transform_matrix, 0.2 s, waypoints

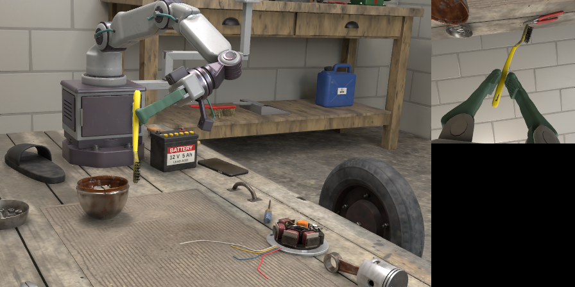R 576 -114 245, 7 -90 -42, 93 -9 35, 10. Camera 1611 -530 475, -85 47 -24, 48 88 5
matrix: 0.354 0.932 0.072 0.576 0.421 -0.090 -0.903 -0.114 -0.835 0.350 -0.424 0.245; gripper: 0.010

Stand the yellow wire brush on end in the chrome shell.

matrix: 0.430 0.877 -0.212 0.513 0.387 -0.391 -0.835 -0.125 -0.816 0.277 -0.508 0.235; gripper: 0.000
